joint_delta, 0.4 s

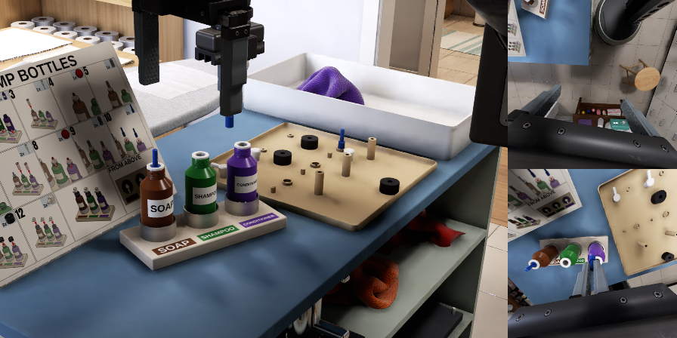R joints 104 15 -114 95 -69 11 14, 535 -130 216, 0 0 -100, -41 -91 0, 7. L joints 147 52 -126 130 -78 32 -134, 389 360 405, 0 0 -100, -91 42 0, 110. Torso joints 876. Base. Camera 80 1046 650, 30 -86 -40, -94 -34 3

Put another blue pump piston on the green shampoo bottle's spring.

R478396506377497526490497 L500499501501501500502500 B500500500
